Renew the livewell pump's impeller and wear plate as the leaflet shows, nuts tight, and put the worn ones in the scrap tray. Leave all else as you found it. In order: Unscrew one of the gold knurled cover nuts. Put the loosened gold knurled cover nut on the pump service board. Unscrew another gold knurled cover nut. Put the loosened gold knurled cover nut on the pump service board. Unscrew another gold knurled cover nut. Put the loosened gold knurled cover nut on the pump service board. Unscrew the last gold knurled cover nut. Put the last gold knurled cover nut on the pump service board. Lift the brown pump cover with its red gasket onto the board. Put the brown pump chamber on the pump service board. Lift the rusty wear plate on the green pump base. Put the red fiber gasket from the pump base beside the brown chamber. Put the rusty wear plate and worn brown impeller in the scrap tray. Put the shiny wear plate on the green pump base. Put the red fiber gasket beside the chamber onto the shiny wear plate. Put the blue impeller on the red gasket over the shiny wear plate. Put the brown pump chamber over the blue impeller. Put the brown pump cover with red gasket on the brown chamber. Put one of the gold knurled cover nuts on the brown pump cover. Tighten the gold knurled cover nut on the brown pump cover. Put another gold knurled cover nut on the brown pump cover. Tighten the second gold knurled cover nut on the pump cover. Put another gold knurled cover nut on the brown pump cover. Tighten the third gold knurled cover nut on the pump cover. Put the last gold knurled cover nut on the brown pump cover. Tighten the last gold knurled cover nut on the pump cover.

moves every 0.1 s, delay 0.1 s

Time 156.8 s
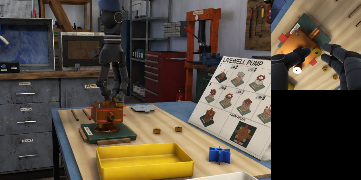C509 R480550517500600500551500586024t500476677i515522678m485523678e528429426

Rt500506500i500495500m500494500
Rt500502499i500499499m500498499
Rt500505498i500497499m500497498
Rt500505498m500497498
R499498500500497500500m500496499
R499498500500481500500
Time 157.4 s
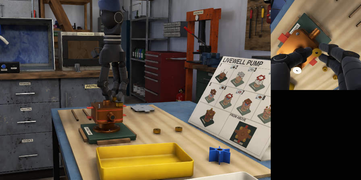C509 R480550517500600500550500586015t500480676i515517677m485518678e528429426

R499498500500463500500i500498499e497492499
R499498500500455500500
R499498500500453499500t500504499i500497499e496490500
R499499500500453499500
R499499501500452500500e496490499
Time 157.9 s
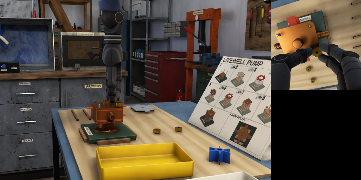C509 R480550517500600500480500598013t500481676i515516677m485517678e526423426

R500498501499453500500
R499499501499453500500
R499499501500453500500e496491500
R499498501500452500500
R499499501500453500500e494490502
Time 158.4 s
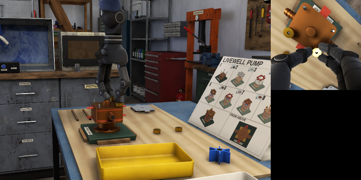C509 R481550517500600500411500546013t500481677i515516677m485517678e523417427

R499499501500453500500
R498498501500453500500
R498499501500453500500e494490503
R498499501500453500500
R498498501500452500500
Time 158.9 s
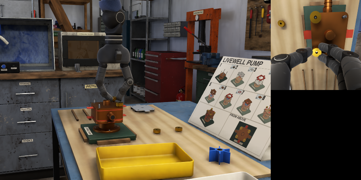C509 R481550517500600500409500459013t500481677i515515677m485516678e519411429

R498499501500452500500e492489503
R498499501500451500500
R497498501500451499500
R498499501500451500500e492489504
R498499501500451500500
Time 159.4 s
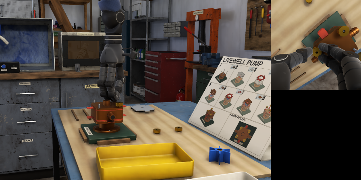C509 R480550518500600500478500403013t500481677i515515677m485517678e514404431

R498498501500451500500
R498499500500451500500e491489503
R498499500500450500500
R498498500500451500500
R498498500500452500500e490489504
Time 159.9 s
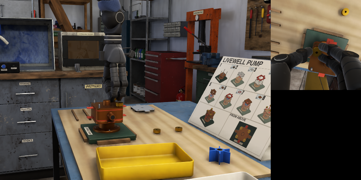C509 R480550518500600500565500424013t500481677i515515677m485517678e508398433

R498498500500452500500
R498497500500452500500
R498496500500452500500e488488503
R498496500500452500500e486486504
R498495499500452500500e487487504
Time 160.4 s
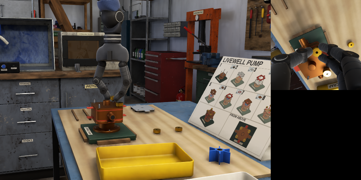C509 R480549517500600500600500506013t500481677i515516677m485517678e501390436

R499494499500458500500
R499494500500476500500
R499493500500493500500
R499490501i500499500m500498500
R499490500t500503499m500499500
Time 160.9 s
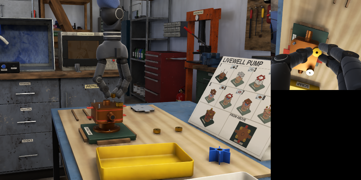C509 R480546517500600500586500552013t500481677i515516677m485517678e497386435

R498494500
Rm500498499
R499499501
hold
hold
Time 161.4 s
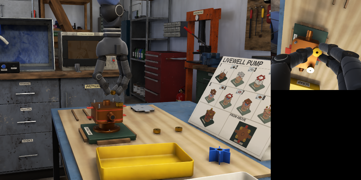C509 R480544517500600500586500551013t500481676i515516678m485518678e497385434

R498494500
R499491500500503500500
R504490501500520500500
R511491503500538500500e510507493
R519497506500547500500e514513495
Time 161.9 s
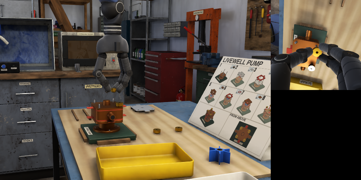C509 R481541517499600500595501532013t500481676i515516678m485518678e499385431

R525504508500550500500i500498499m500497499
R528510508500553500500t500504499i500497499
R529513508500554499500e523528500
R527516507500554499500e521529502
R525517507500554499500e522531501
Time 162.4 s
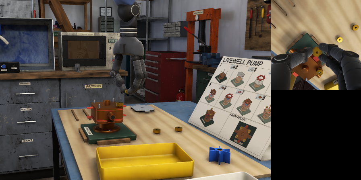C509 R496546522499600500579500439013t500482677i515516677m485517678e510399430

R523519506500554499500e523534501
R522521506500554499500e522535502
R521524506500553499500e520537503
R519526506500552499500e519538503
R514529505500551499500e519539503
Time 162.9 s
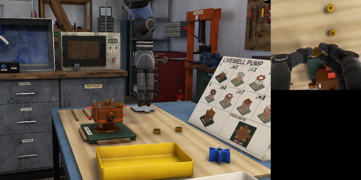C509 R509558525499600499490499400013t500482677i515516677m485517678e521417431

R510530504500549499500e517539504
R505528502500540499500e514535503
R501524501501529499500e510528502
R499516500501516499500e506519502
R499509500500506499500
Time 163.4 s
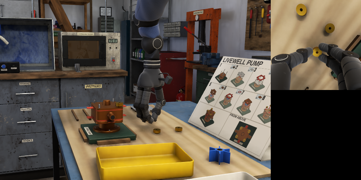C509 R513573527499600500426499433013t500482677i515516677m485517678e528433432

R499504500t500503499
R498503501t500502499i500498499m500498499
R499502501
hold
R499499500
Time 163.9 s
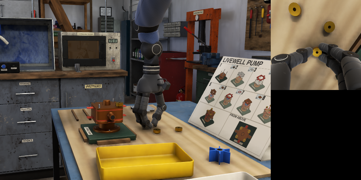C509 R514576527500600500424500435013t500481677i515516677m485517678e528435433

hold
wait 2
Rt500501500i500499500m500499500
Rt500499500i500501500m500501500
Rt500498500i500502500m500502500
R499498500t500497500i500503500m500503500
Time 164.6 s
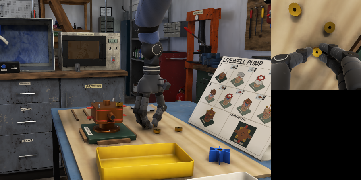C509 R514576527500600500424500435015t500480677i515517677m485518678e528434433

R499494500t500496500i500505500m500504500
R498484501t500495500i500506500m500505500
R498477501
R498483500i500503501
hold
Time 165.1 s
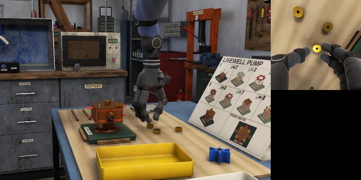C509 R513569527500600500424500435027t500474677i515523677m485524678e527430431

hold
R500499501
hold
hold
R495486497500520500500e502499493
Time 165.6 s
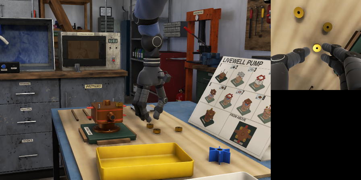C509 R514569527500600500424500435027t500474677i515524678m485524678e527430431

R491474494500539500500e505501485
R489465491500546500500e508504478
R487462489500546500500e506501479
R485463487500545500500e503495480
R483466486499545500500e501493483
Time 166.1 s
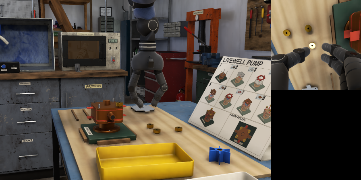C509 R508552521500600501400500509027t500474677i515524678m485524678e530429420

R483469486499544501500e501494484
R481472484499544501500e501495483
R480475482499543501500e501496483
R479479480499542500500e502498483
R478483479500541500500e503500483
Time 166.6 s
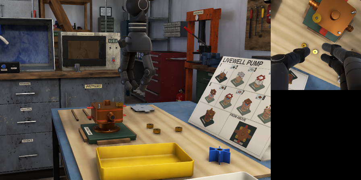C509 R499538511500600501439500580028t500474677i515524678m485524678e530425410

R477488479500539501500e499493484
R478496479499539501500e499494487
R477504479499539501500e503504488
R480510481500539501500e499497490
R487515487500540501500e499497495
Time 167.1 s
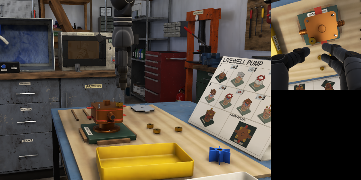C509 R488537499500600500509500600028t500474677i515524678m485524678e530422403

R493516493500538500500e503506499
R496514498500523500500e503507501
R498509500e499499501
R499504501500501500500
hold
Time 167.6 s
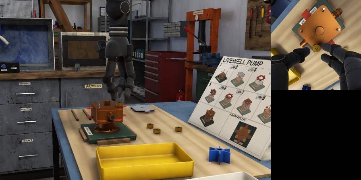C509 R487544498500600500544500590028t500474677i515524678m485524678e530422405

hold
R498500500500502500500
R498507500500512500500
R498513500500521500500
R499512500500516500500
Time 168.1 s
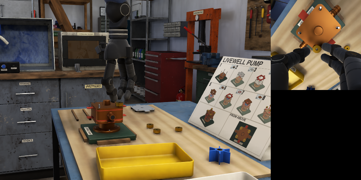C509 R486547497500600500559500581028t500474677i515524678m485524678e531426405

R499507500
R498503501
R498502501
hold
hold
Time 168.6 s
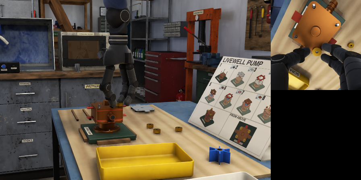C509 R486550498500600500563500578028t500474677i515524678m485524678e532428406

hold
Rt500506500i500495500m500495500
R498499500
Rt500506500i500494500m500495500
Rt500505500i500494500m500495500
Rt500503499i500498499m500498499
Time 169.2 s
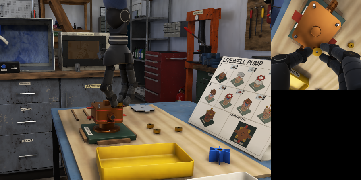C509 R486550498500600500563500578015t500481677i515518679m485519678e532428406

Rt500505498i500497499m500496499
Rt500505497i500497498m500496498
R499499500500497500500t500506498i500496499m500495499
R499498500500480500500e498495498
R499498500500462500500i500496499
R499498500500453500500t500506498i500495498m500495498e497494499
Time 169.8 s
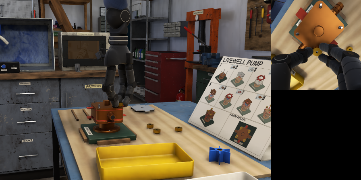C509 R486550497500600500537500593013t500482676i515517678m485518678e531426406

R500499500500452500500t500507497i500494498
R499499500500452500500e497494500
R499498501499452500500m500495498
R499498501500452500500
R499498501500452500500e497494499
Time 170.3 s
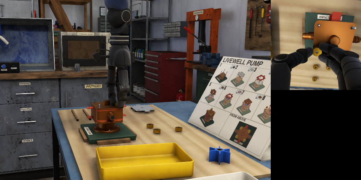C509 R487550497499600500450500586012t500482676i515516678m485517678e530423406

R499498501500452499500
R498498501500453499500e497493501
R499498501500453500500
R499498501500452500500e497494500
R498498501500451500500
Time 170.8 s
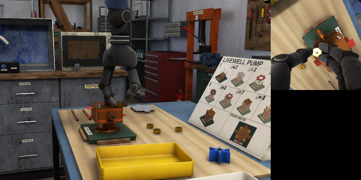C509 R488550498500600500401500514012t500481676i515516678m485517678e528418407

R498498501500452500500e496493502
R498499501500452500500
R498498501500452500500e496493501
R498498501500452500500
R498498501500452499500e495493503
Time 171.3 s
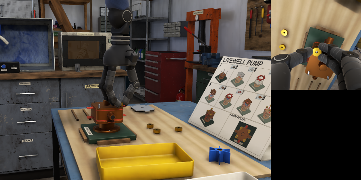C509 R487550498499600500428500430012t500481676i515516678m485517677e525413409

R498498501500452499500
R497498500500453500500e496493501
R497498500499453500500
R497499500500452500500e495492503
R498499500500452500500
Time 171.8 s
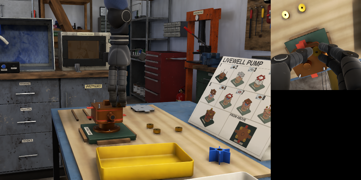C509 R487550499500600500511500401012t500481676i515516678m485516677e522408411

R498498500500452500500
R497498500500452500500e495493502
R498499499500452500500
R498499499500452500500
R498498499500452500500e494492502
